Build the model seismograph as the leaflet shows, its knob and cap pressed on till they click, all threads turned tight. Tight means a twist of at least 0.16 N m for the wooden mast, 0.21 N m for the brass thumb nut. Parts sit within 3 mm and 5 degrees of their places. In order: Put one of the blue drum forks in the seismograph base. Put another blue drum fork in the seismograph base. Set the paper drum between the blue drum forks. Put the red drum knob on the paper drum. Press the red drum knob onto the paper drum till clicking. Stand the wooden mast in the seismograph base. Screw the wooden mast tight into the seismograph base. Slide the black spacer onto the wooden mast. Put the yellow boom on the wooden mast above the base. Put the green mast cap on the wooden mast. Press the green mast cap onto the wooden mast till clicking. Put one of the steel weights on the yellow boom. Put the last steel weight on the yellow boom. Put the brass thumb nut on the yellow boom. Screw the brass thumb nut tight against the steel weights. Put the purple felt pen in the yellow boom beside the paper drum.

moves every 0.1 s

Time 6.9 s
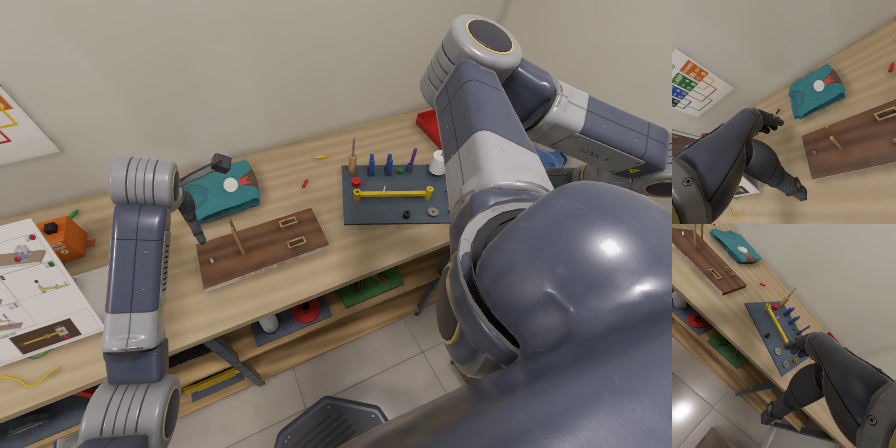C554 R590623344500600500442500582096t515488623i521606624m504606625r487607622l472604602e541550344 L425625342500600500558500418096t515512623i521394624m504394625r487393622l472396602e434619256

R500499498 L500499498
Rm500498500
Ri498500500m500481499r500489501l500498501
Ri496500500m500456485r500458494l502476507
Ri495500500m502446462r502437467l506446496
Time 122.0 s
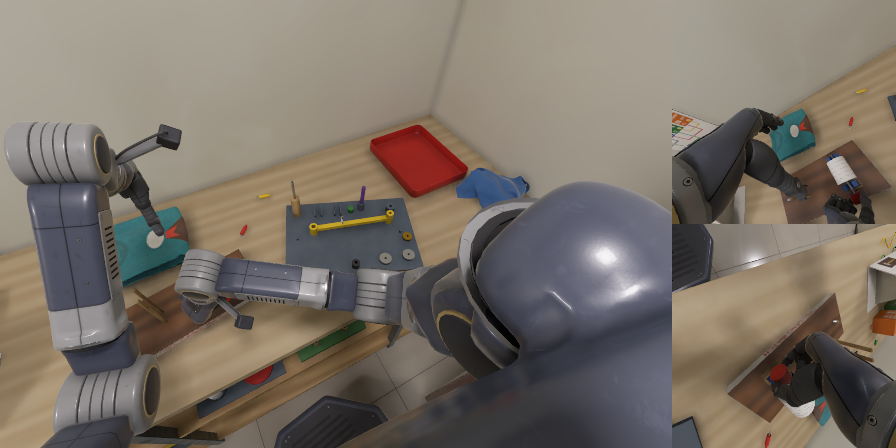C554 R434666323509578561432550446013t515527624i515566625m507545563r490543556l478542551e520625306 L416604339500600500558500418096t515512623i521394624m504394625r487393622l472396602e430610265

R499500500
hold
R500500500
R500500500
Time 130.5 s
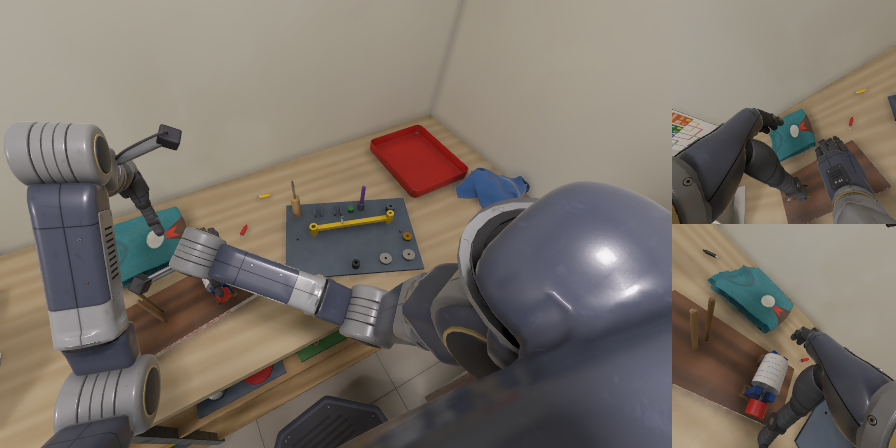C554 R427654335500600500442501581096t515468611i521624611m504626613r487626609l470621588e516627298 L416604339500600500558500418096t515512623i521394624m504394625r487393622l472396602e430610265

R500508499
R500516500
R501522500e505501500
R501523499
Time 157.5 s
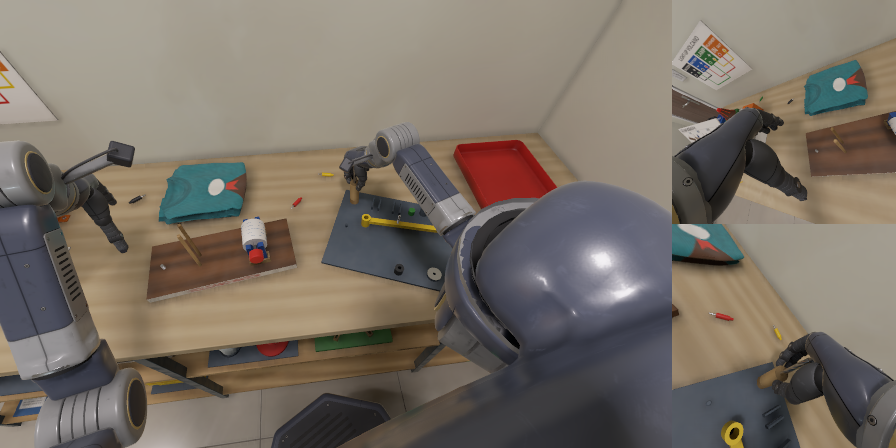C553 R513645395500600500451500587019t515530625i524565625m506564625r490541557l478541552e567612309 L401601327500600500557500418096t515512623i521394624m504394625r487393622l472396602e424609257

L460500471
L459499470
Rm500494498r499502499l500501500 L459499470
L461500471
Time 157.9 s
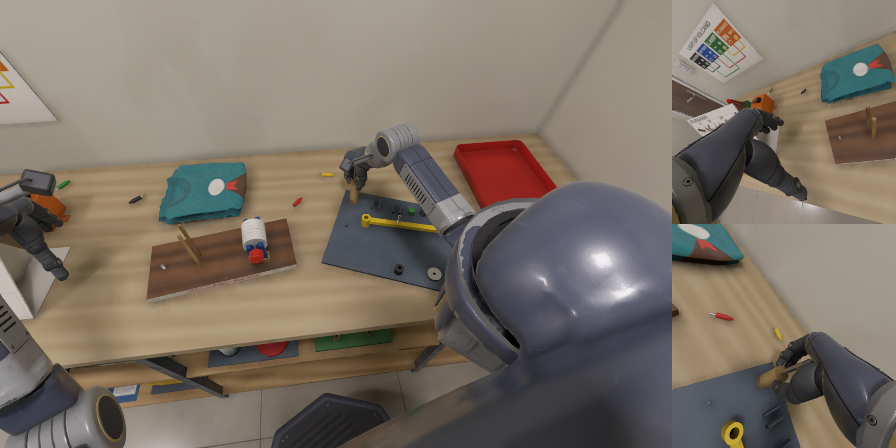C553 R513645395500600500451500587019t515530625i524565625m506564625r490543556l478542551e567612309 L383601314500600500557500418096t515512623i521394624m504394625r487393622l472396602e418611251

L464500474
L469499477
L475499481
L481500485
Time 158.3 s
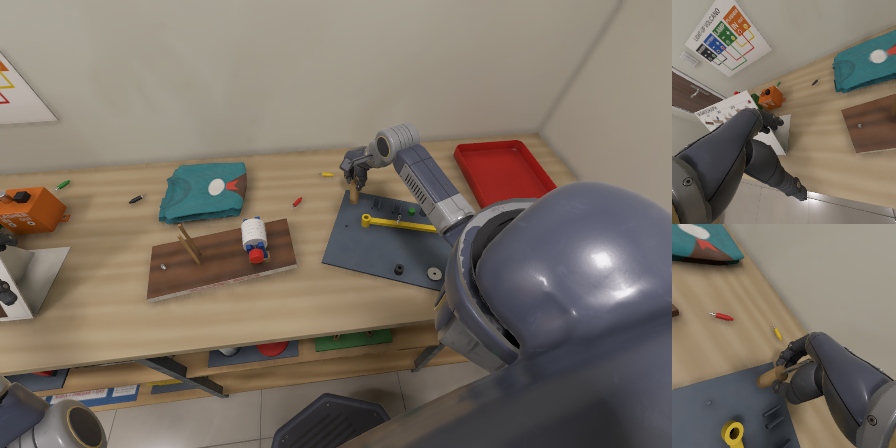C553 R513645395500600500451500587019t515530625i524565625m506564625r489543556l478542551e567612309 L370601305500600500557500418096t515512623i521394624m504394625r487393622l472396602e413611247

L488500490
hold
hold
hold
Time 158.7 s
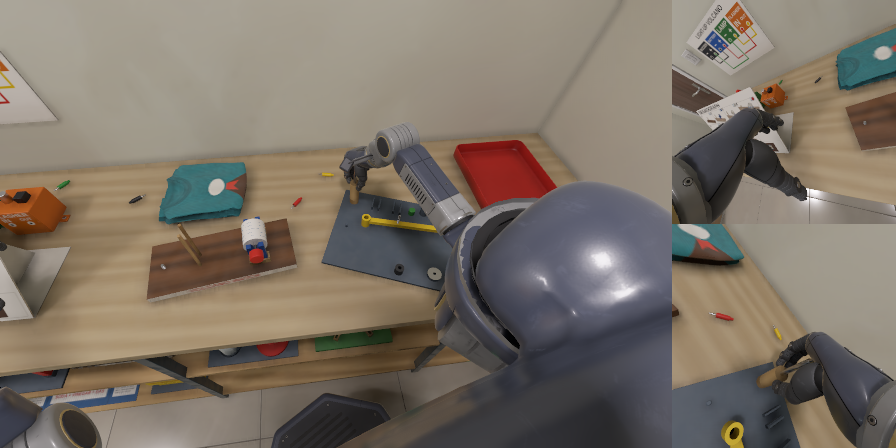C553 R513645395500600500451500587019t515530625i524565625m506564625r489543556l478542551e567612309 L368601304500600500557500418096t515512623i521394624m504394625r487393622l472396602e412610246

L500499499
R500498499
R500491499
R500483498
R498474497
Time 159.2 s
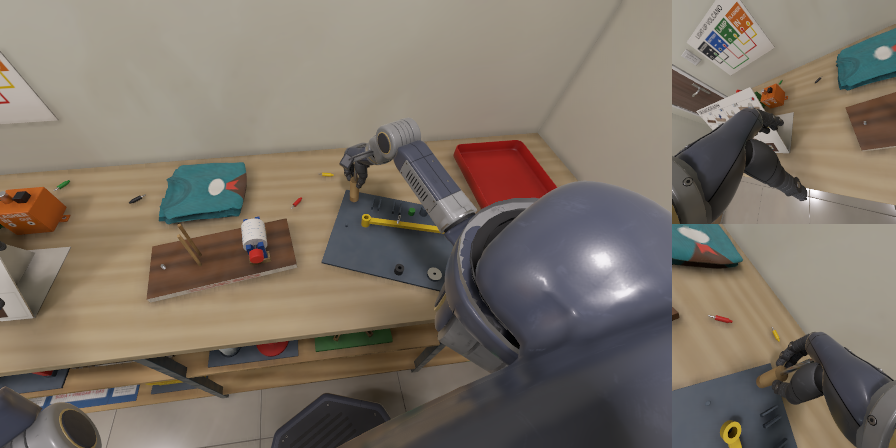C553 R513641395500600500451500587019t515530625i524565625m506564625r489543556l478542551e567611310 L368601304500600500557500418096t515512623i521394624m504394625r487393622l472396602e412610246

R496466497
R491458495e504483518
R486452493e503479522
R482448490e498477525
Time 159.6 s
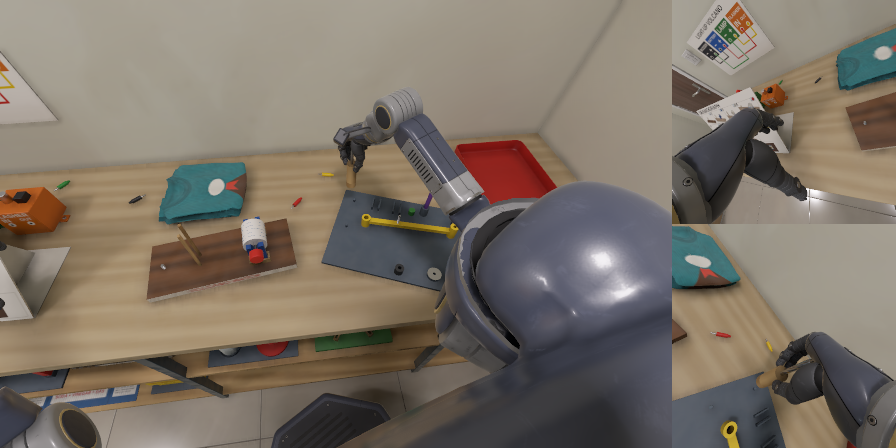C553 R509624393500600500451500587019t515530625i524565625m506564625r489543556l478542551e569605317 L368601304500600500557500418096t515512623i521394624m504394625r487393622l472396602e412610246

R477445488e494474528
R471447485m499493498e489473529
R464455481t501514496i499493498e482475528
R455471477e475481524
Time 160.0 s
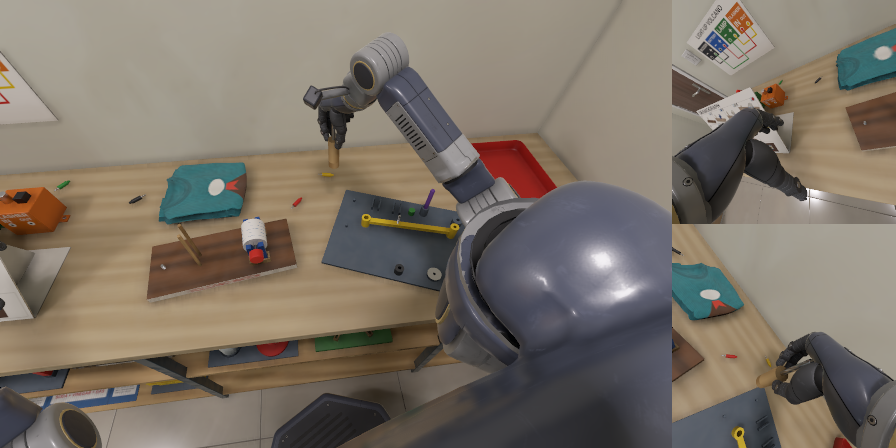C553 R496602387500600500451500587019t515530625i524565625m506564626r489543556l478542551e564594329 L368601304500600500557500418096t515512623i521394624m504394625r487393622l472396602e412610246

R448485474m500493497e470487520
R444494473e465491517
R444498472e462494514
R444500472e459492512
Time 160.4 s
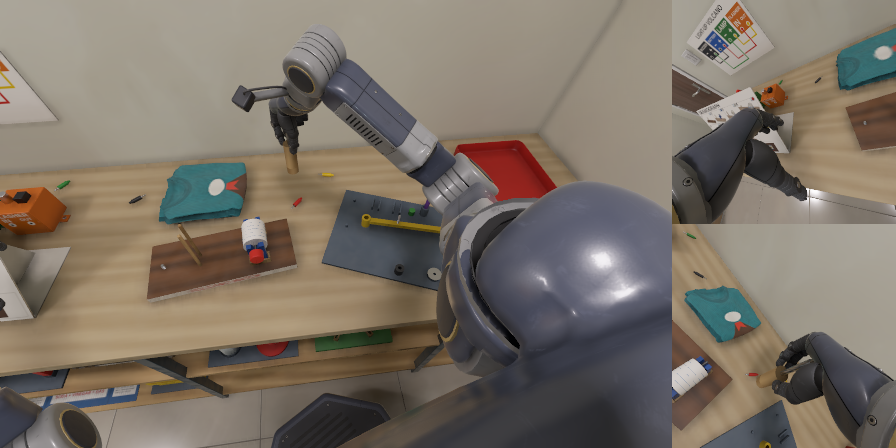C553 R472598375500600500451500587019t515530625i524565625m506563625r489543556l478542551e549589337 L368602303500600500557500418096t515512623i521394624m504394625r487393622l472396602e412611246

R444499472e457490510
R445499472e454490507
R445499472e453490503
R444500472e451488500
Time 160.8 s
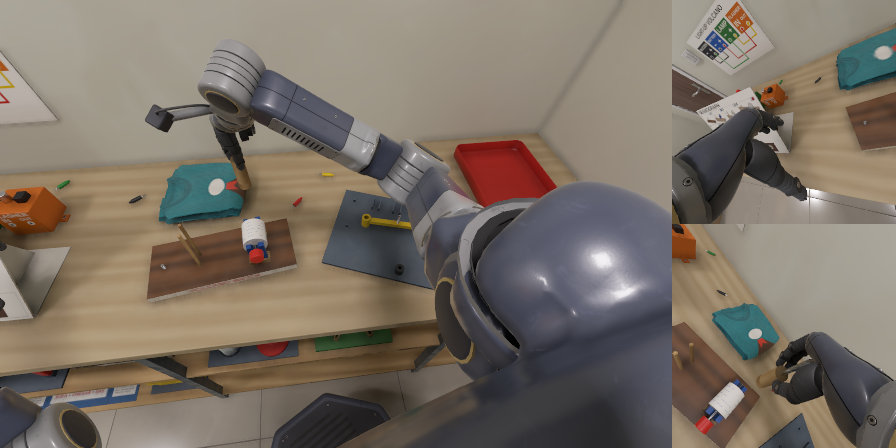C553 R447598364501600500451500587019t515530625i524565625m506563625r489543556l478542551e529584340 L368601303500600500557500418096t515512623i521394624m504394625r487393622l472396602e412610246

R444499472e451487496
R445499472500499501500e450487491
R445500472e451487487 L501499499
R446507473e453489483
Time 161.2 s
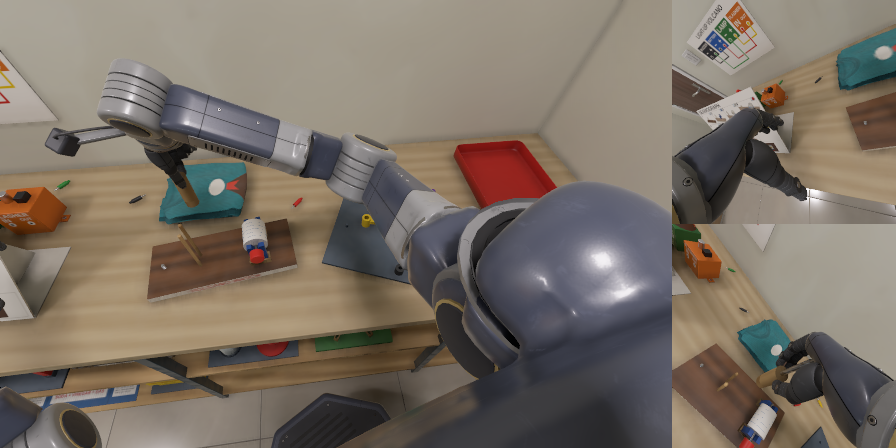C553 R422598351500600500450501587019t515530625i524565625m506563625r489543556l478542551e507578337 L368602303500600500557500418096t515512623i521394624m504394625r487393622l472396602e412611246

R449515474
R456528477
R464540482
R473546487
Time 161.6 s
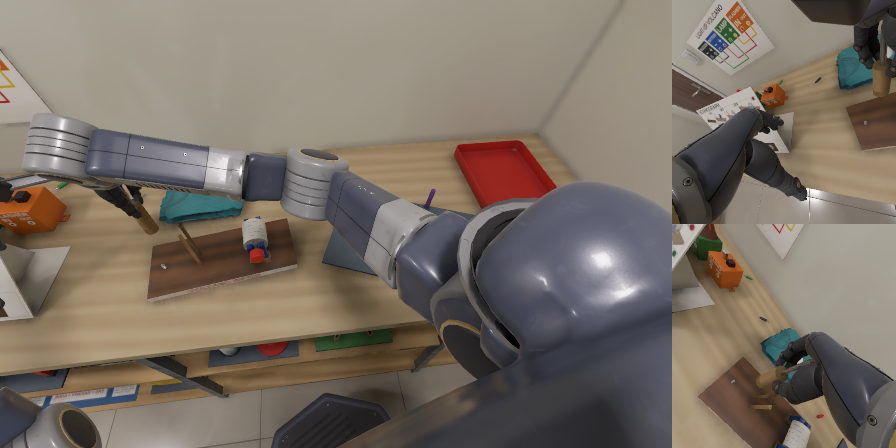C553 R401610341501600500450501587019t515530625i524565625m506563625r489543556l478542551e491578327 L368601303500600500557500418096t515512623i521394624m504394625r487393622l472396602e413610246

R481545490
R490540494e493512488
R496533497e497509493
R499524499
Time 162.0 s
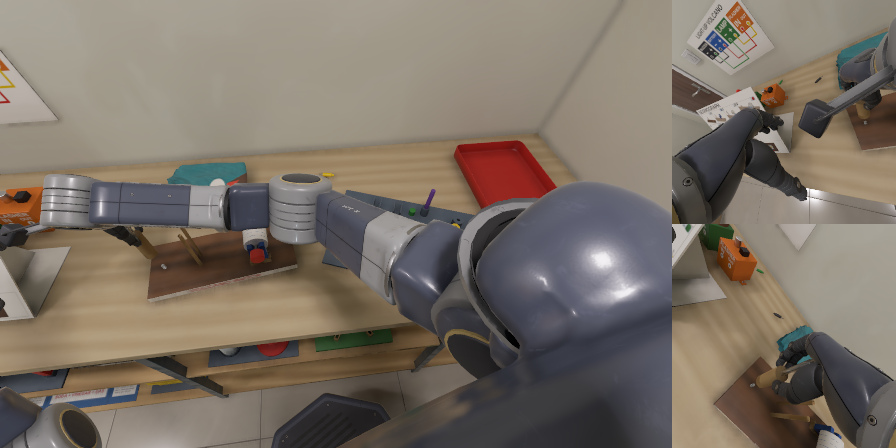C553 R394628338500600500450500587019t515530625i524565625m506563625r489543556l478542551e487584321 L368601303500600500557500418096t515512623i521394624m504394625r487393622l472396602e413610246

R501516500
R502509500
R502505500
R502502500
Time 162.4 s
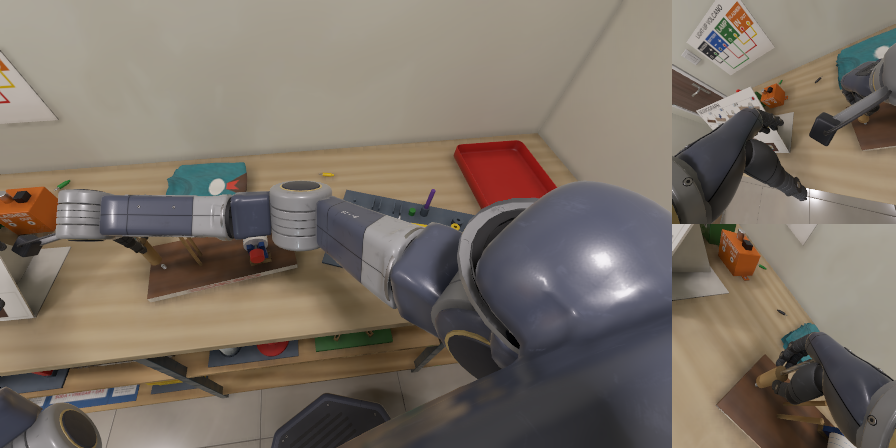C553 R394633338500600500450500587019t515530625i524565625m506563625r489543556l478542551e487586320 L368601303500600500557500418096t515512623i521394624m504394625r487393622l472396602e413610246

hold
hold
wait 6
R503499500
hold
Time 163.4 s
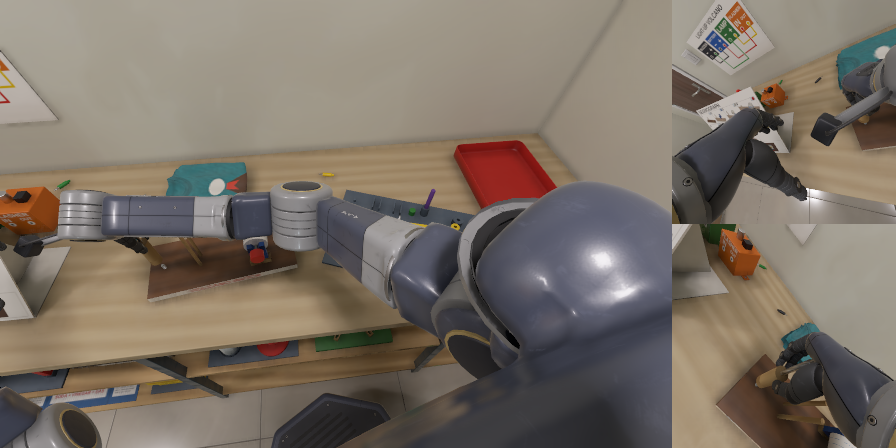C553 R395633338500600500450500587019t515530625i524565625m506563625r489543556l478542551e488586320 L368601303500600500557500418096t515512623i521394624m504394625r487393622l472396602e413610246

R502500500
hold
hold
hold
R502501499501500500500t500514496m500494498
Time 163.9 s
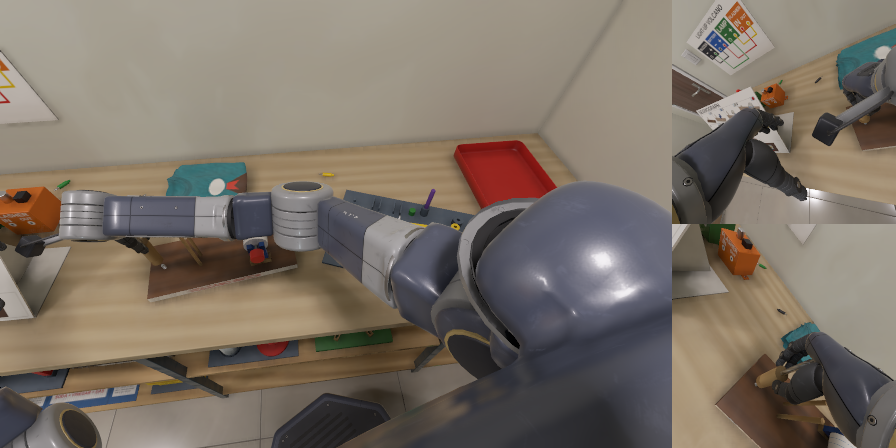C553 R395634338500600500450500587019t515530625i524565625m506563625r489543556l478542551e488586320 L368601303500600500557500418096t515512623i521394624m504394625r487393622l472396602e413610246

R502503498
R501504498501500500500
R501505498502500500500
R502505498
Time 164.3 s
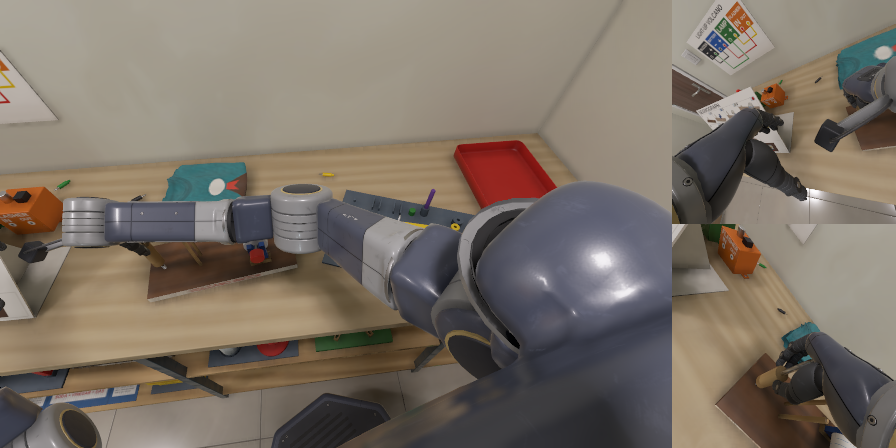C553 R395636338500600502450498587019t515531625i524565625m506564626r489543556l478542551e488587319 L368601303500600500557500418096t515512623i521394624m504394625r487393622l472396602e413610246

R502505498501500500500
R502505499
R502504500
R501503500
